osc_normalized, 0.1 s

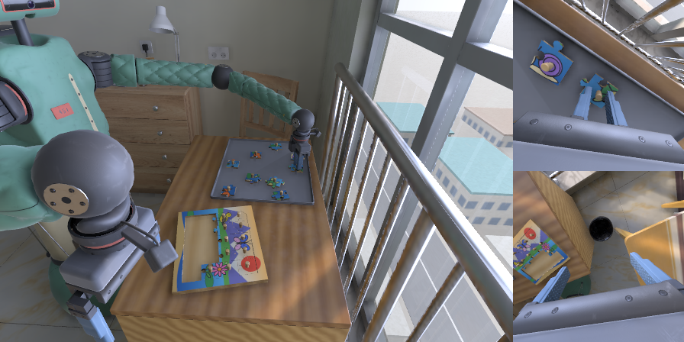R 828 -595 324, 0 0 -100, 0 -100 0, 110. L 964 274 27, 0 0 -100, 51 -86 0, 25. Base. Camera 1053 -779 702, -21 80 -56, 96 26 2

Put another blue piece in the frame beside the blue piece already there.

[0.000, 0.000, 0.000, 0.000, 0.000, 0.000, -1.00, 0.000, 0.000, 0.000, 0.000, 0.000, 0.000, 0.99, 0.000, 0.000, 0.000]
